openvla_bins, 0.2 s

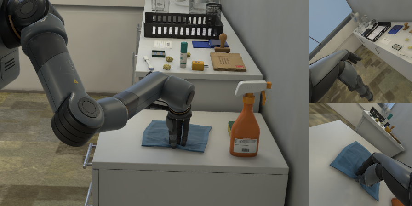R 57 115 1531, -3 93 36, 14 -35 92, 0, tips 16 38 124, 24 53 125, 6 52 125, -13 47 121. L -313 -484 1724, -3 94 35, -17 34 -93, 96, tips 17 13 122, 29 -106 123, 6 -107 125, -18 -107 121. Camera 654, 3 -94 -35

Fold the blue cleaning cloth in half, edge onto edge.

128 122 127 126 128 128 0 128 128 128 128 128 128 128 128 128 128 128 128 128 128 128 128 128 128 255 128 128 128 128 128 128 128 128 128 128 128 128
